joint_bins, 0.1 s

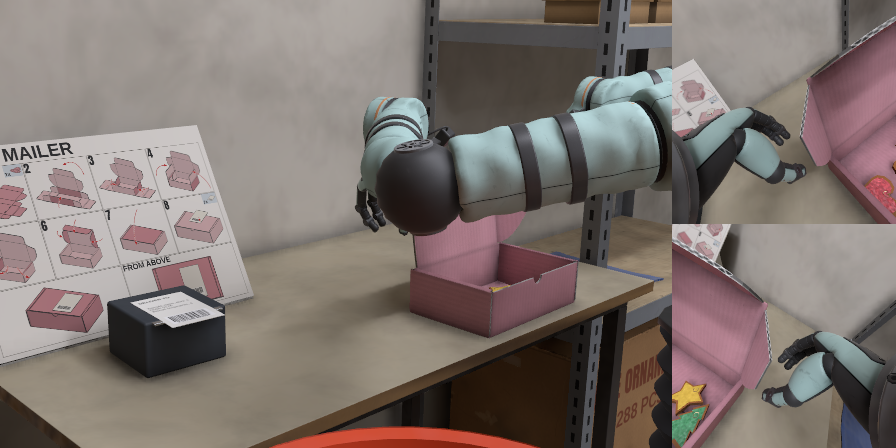R joints 81 64 -77 103 79 -51 84, 568 -131 150, -6 36 -93, 100 9 -3, 40, tips 12 13 105, 18 66 105, 3 66 105. L joints 56 64 -45 103 84 -66 71, 563 195 150, -5 -37 -93, -100 7 3, 40, tips 13 -13 104, 18 -66 106, 3 -66 106. Torso joints 238. Base. Camera -323 1104 471, 72 -65 -25, -67 -74 1

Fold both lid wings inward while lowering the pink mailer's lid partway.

127 124 129 120 135 133 111 115 129 131 128 128 126 128 128 126 128 130 123 128 120 134 131 114 114 128 126 128 128 130 128 128 130 128 128 128 128 128
